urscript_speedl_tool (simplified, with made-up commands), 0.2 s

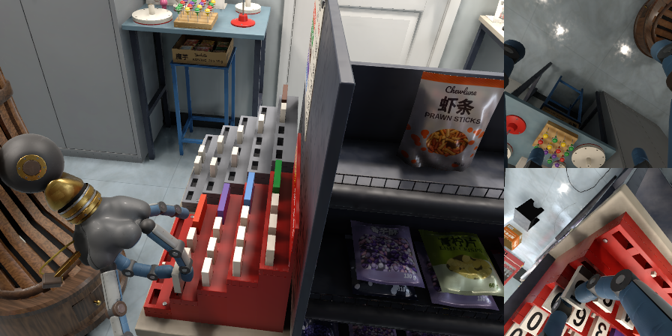R -122 569 412, 60 79 -7, 11 0 99, 195, tips 0 -142 158, -9 1 161, 0 140 160, -31 0 184. L -193 260 1461, 0 100 0, -29 0 -96, 195, tips 0 110 179, 110 0 179, 0 -110 179, -110 0 179. Camera 665, 2 62 78, 100 -4 0

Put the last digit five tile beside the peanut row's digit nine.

right: speedl(in_tool([-0.003, 0.001, -0.002, 0.00, 0.00, 0.00]), a=5)
right: rq_move(0)
right: set_thumb([0.000, 0.000, 0.000])
right: set_index([0.000, 0.000, 0.000])
right: set_middle([0.000, 0.000, 0.000])
right: set_ring([0.000, 0.000, 0.000])
left: speedl(in_tool([0.000, 0.000, 0.000, 0.00, 0.00, 0.00]), a=5)
left: rq_move(0)
left: set_thumb([0.000, 0.000, 0.000])
left: set_index([0.000, 0.000, 0.000])
left: set_middle([0.000, 0.000, 0.000])
left: set_ring([0.000, 0.000, 0.000])
